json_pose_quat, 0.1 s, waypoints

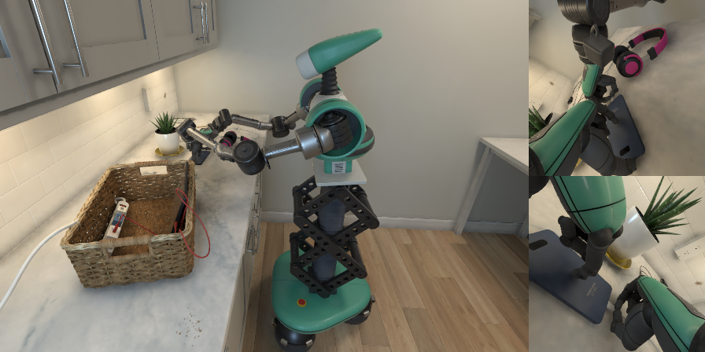R 591 -210 913, 8 -22 -97, 99 -9 10, 0, tips 16 40 108, 19 53 109, 6 45 63, -10 43 56, -22 41 51. L 596 -73 934, 15 -11 -98, 4 99 -10, 46, tips 18 -2 124, 16 -82 126, 6 -44 74, -10 -40 67, -21 -39 59. Base. Camera 211 1142 1494, 5 -88 -47, -100 -6 1
{"right": {"position": [0.591, -0.210, 0.913], "rotation": [0.108, 0.737, 0.666, -0.044], "gripper": 0.000, "thumb": [0.016, 0.040, 0.108], "index": [0.019, 0.053, 0.109], "middle": [0.006, 0.045, 0.063], "ring": [-0.010, 0.043, 0.056], "little": [-0.022, 0.041, 0.051]}, "left": {"position": [0.596, -0.073, 0.934], "rotation": [0.075, 0.018, 0.996, -0.053], "gripper": 0.046, "thumb": [0.018, -0.002, 0.124], "index": [0.016, -0.082, 0.126], "middle": [0.006, -0.044, 0.074], "ring": [-0.010, -0.040, 0.067], "little": [-0.021, -0.039, 0.059]}, "base": [0.000, 0.000, 0.000]}

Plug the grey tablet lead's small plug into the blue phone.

{"right": {"position": [0.594, -0.203, 0.912], "rotation": [0.105, 0.733, 0.671, -0.043], "thumb": [0.022, 0.068, 0.082], "index": [0.026, 0.025, 0.083], "middle": [0.006, 0.045, 0.064], "little": [-0.022, 0.042, 0.052]}, "left": {"position": [0.595, -0.076, 0.920], "rotation": [0.071, 0.011, 0.997, -0.037], "gripper": 0.031, "thumb": [0.020, -0.019, 0.124], "index": [0.017, -0.089, 0.126], "little": [-0.022, -0.039, 0.058]}}
